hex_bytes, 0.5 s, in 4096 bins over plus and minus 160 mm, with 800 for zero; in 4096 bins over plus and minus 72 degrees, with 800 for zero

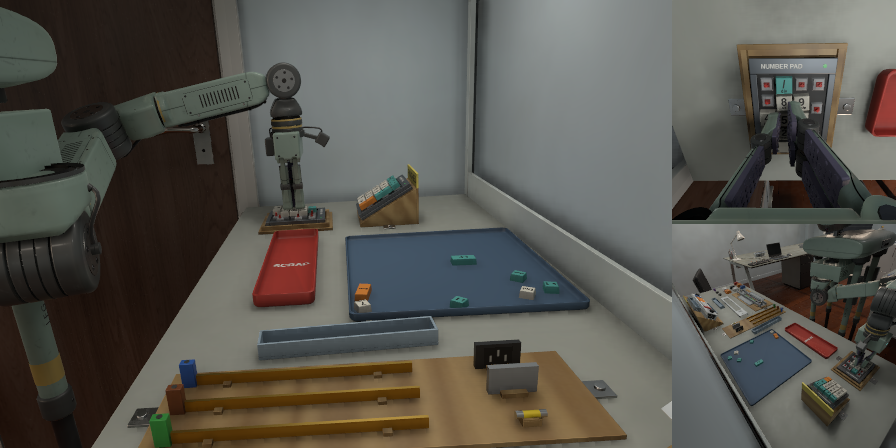R -104 238 983, 1 100 0, 0 0 -100, 8. Base. Camera 288, -2 29 96, 100 6 0

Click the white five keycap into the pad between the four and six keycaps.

8008057E7800800800ECD800800800
